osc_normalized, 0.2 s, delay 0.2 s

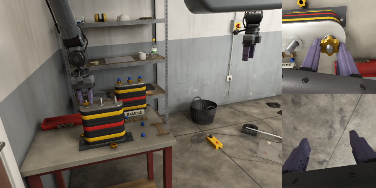R 360 -300 348, 0 0 -100, 65 -76 0, 76. L 189 570 228, 0 0 -100, 6 100 0, 33. Base. Camera -668 359 573, 93 -5 -36, -7 -100 -5

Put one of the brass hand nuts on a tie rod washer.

[0.000, 0.000, 0.000, 0.000, 0.000, 0.000, -0.61, -0.013, -0.015, -0.001, -0.001, 0.000, -0.668, 1.00, 0.000, 0.000, 0.000]
